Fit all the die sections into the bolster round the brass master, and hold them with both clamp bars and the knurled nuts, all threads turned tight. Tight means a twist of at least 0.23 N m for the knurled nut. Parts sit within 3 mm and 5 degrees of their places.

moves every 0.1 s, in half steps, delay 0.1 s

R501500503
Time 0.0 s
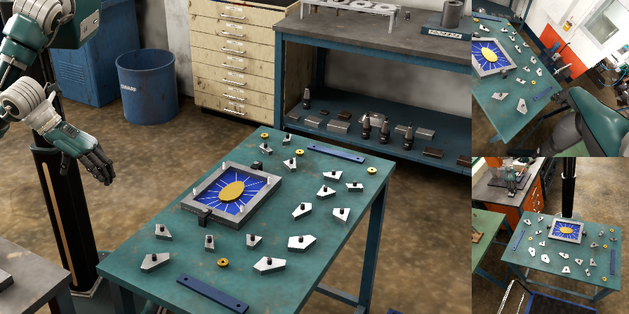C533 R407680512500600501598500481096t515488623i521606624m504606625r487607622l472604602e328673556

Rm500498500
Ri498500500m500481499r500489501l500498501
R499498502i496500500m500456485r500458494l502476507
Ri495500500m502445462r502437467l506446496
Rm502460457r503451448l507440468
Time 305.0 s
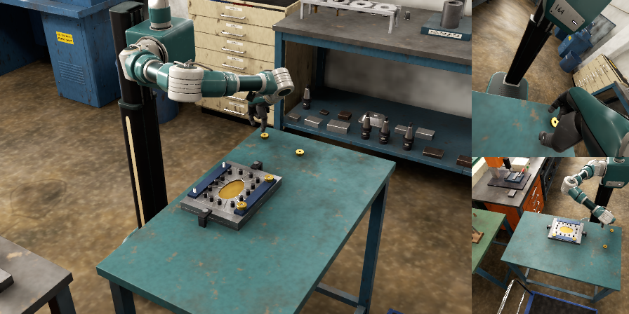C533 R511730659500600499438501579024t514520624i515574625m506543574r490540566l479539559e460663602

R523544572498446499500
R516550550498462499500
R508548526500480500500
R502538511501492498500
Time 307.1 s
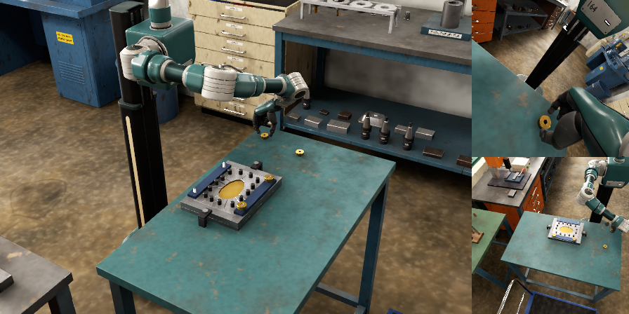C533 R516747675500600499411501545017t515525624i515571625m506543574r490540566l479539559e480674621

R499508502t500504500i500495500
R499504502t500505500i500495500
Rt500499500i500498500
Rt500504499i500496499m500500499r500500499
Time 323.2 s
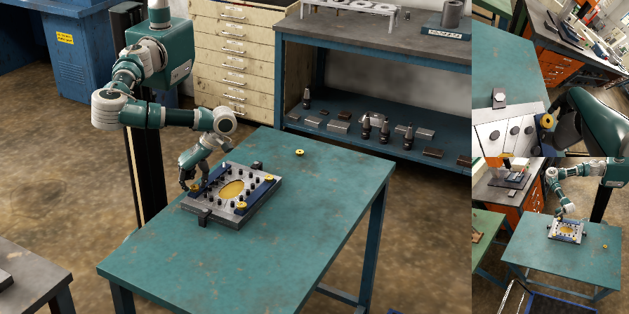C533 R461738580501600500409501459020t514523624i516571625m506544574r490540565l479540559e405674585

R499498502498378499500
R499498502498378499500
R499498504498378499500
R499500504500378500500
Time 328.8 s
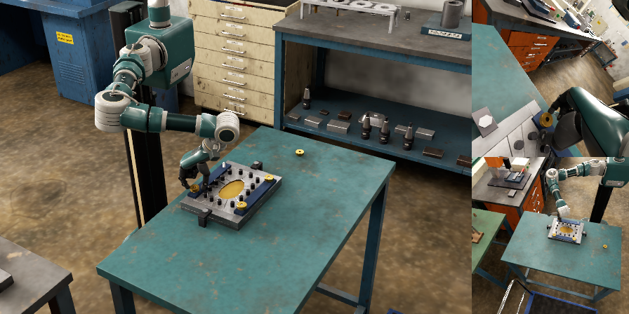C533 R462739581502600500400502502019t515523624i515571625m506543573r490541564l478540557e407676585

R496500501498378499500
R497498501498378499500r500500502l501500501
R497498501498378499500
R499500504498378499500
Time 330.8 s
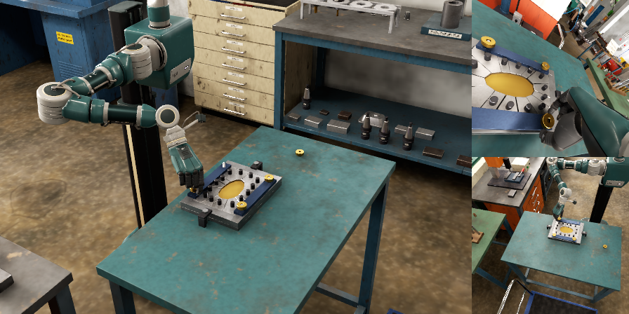C533 R462739581502600501557500418019t515523624i515571625m506543574r490540566l479539560e364676598

Re497524503
hold
R499496502t500505500i500496500
R499496502497500501500
R499494502497506501500t500505500i500496500
R501496503499516502500t500504500i500496500
R501498503500542500500t500499500i500496500
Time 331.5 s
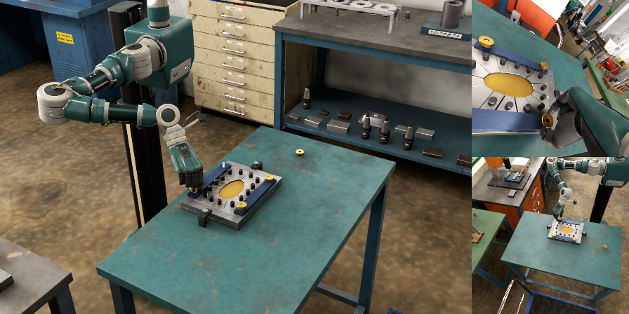C533 R462738581501600500554499416013t515527625i515567625m506543574r490540566l479539560e364676598

R501500503500580500500t500499500i500495500
R501500504500610500500t501505499i500497499r500500499
R501500504499622502500t501512497i501491497m500500498r500500497l500501498
R499500504499624502500t502518495i502485495m500500497l501500497
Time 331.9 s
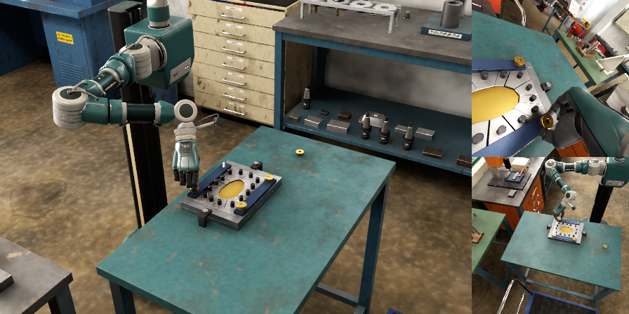C533 R462738581502600500498500400013t514527625i515566625m506543574r490540566l479539560e377676591

R499500504499624502500t503518495i503483495m500500497r500500497l501501497e608502473
R499498504501624503500m500500497r500500497l501501497
R501498504501624503500m500500497r500500497e579490488
R501500504501624503500m500500497r500500497l500500498
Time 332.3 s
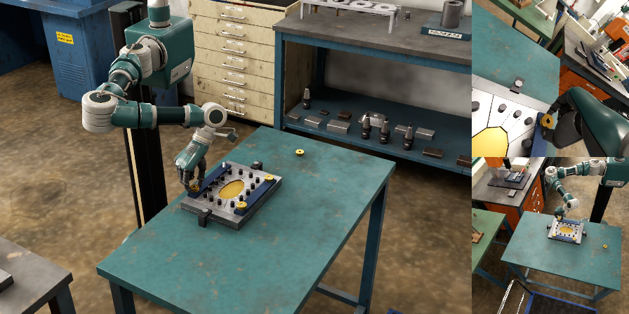C533 R462739581502600499423501437011t514528624i516565625m506544570r490541562l479540556e398677585

R501500504499624502500m500500497r500500497l500500498
R501500504502624501500
R501500504500624500500m500500497r500501497l500501498
R501500504500622500500
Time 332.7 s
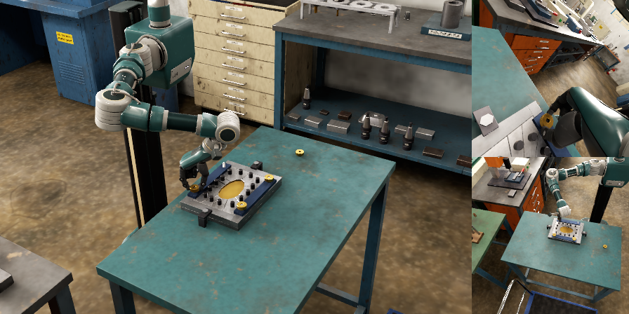C533 R462739581500600499402501519011t515529624i516565625m506544567r491540559l479540553e408675585

R501500503500622500500m500500497l500501498
R501500503501622498500m500501498r499501499
R501500503501622498500t501515496i501486496l500501499
R499500502501622498500t501517495i501484495m500501499r499501499
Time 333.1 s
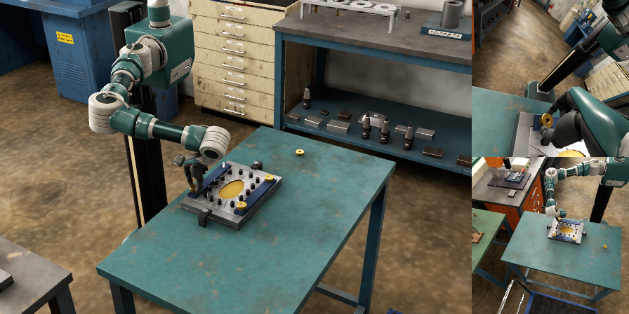C533 R462739581500600499451501587011t516529624i516565625m506544563r490542557l478541551e403677585

R499500502500624500500t501516496i501486496r500501499
R499500502500624500500t501517495i502484495
R499500502500622500500e400488530
R499500502500622500500e397490539
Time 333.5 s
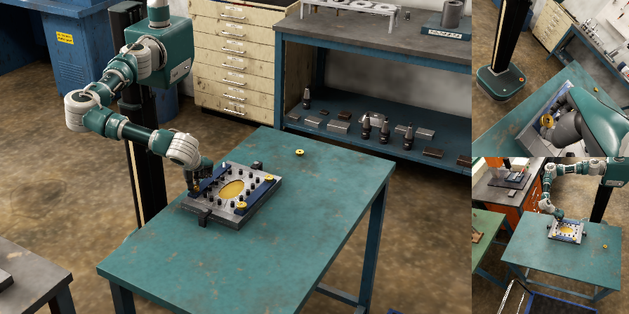C533 R462739581499600499536501593011t516528624i515564625m506545562r490543556l478542551e386677588

R499500502500622500500
R499500504499600497500
R499500504499554497500
R501500503501518498500
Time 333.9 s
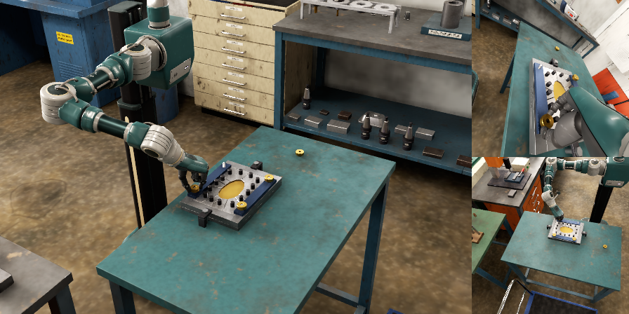C533 R462739581500600500590500543011t515528624i515564625m506545562r490543556l478542551e367674596

R501500503
hold
R501498504498494499500t501510498i501491498
R501498503498482499500t500501500i500499500
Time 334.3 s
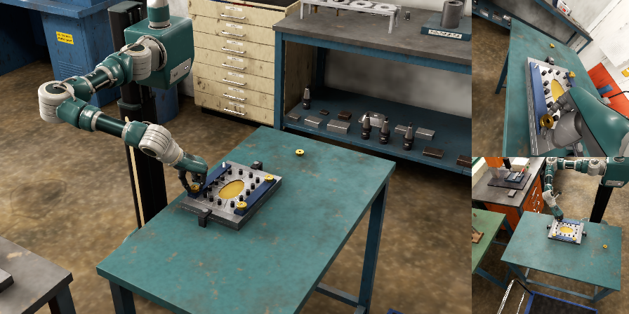C533 R462739581500600501591499540011t515528624i515564625m506545562r490543556l478542551e366674597

R501498503500458500500t500499500i500501500
R501496503500420500500t499499500i500501500
R501496503500390500500t499498500i500502500
R501496504500378500500t499497500i500502500
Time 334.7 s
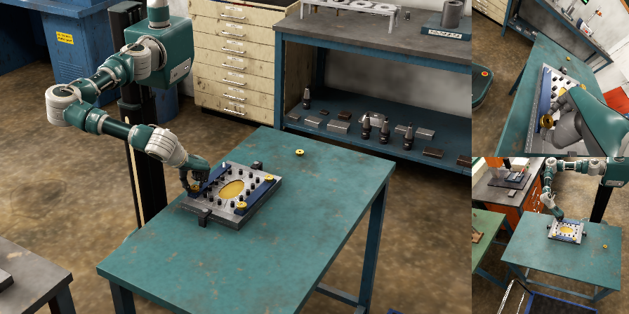C533 R462739581500600500560500580015t515526625i515567626m506545562r490543556l478542551e376676592

R501498504500376500500t499496500i500504500
R499498504500376500500t500497500i500503500m500499502r500499501l500499501
R498498506499376502500t500499500m500499506r500497503l500500503e592502480
R498498506497376501500t501500500r500498506l500499504
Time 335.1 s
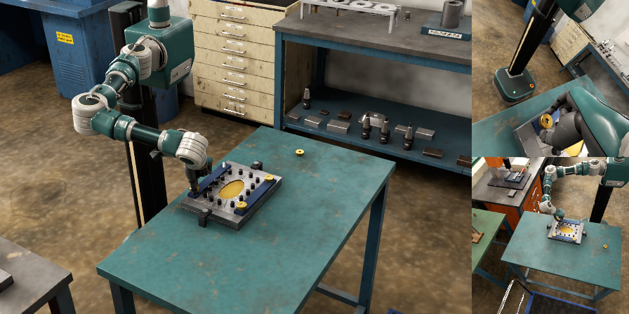C533 R462739581501600500489500599020t514522625i515570626m506544564r490542556l478541551e391679587

R499498504497376501500m500500506l501497504
R497500503499376502500m500500506r500500503l501498505e553494495
R499500502499376502500m500500505r500500502
R499498502497376501500m500500502r500500502
